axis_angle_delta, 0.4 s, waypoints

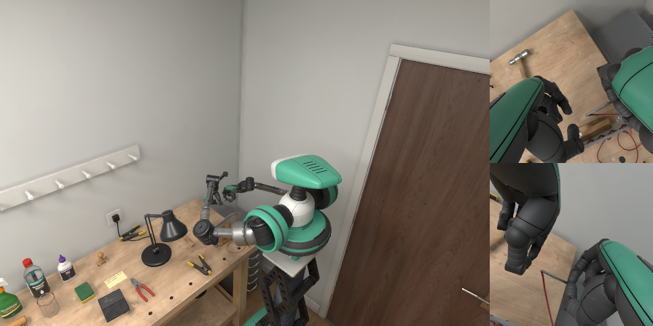R 498 -30 244, 17 18 -97, 98 -1 17, 0, tips 18 38 106, 19 51 108, 7 45 63, -10 43 56, -22 41 51. L 494 40 244, -42 -17 -89, -91 1 42, 7, tips 17 -32 106, 18 -63 108, 7 -43 74, -10 -40 66, -22 -39 60. Base. Camera -566 968 1406, 58 -62 -52, -72 -70 3

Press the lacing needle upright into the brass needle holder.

right position: 0.0 0.0 0.0; gripper: 0.0; thumb: 0.1 1.4 -0.7; index: 0.4 -1.6 -1.4; middle: 0.0 0.0 0.0; ring: 0.0 0.0 0.0; little: 0.1 -0.1 0.1
left position: -0.2 -3.0 -0.2; rotation: -0.97 0.06 -0.22 2.1; gripper: 0.7; thumb: 0.0 0.0 0.0; index: 0.0 0.0 0.0; middle: 0.0 0.0 -0.1; ring: 0.0 0.0 -0.1; little: 0.0 0.0 0.0
base: 0.0 0.0 0.0
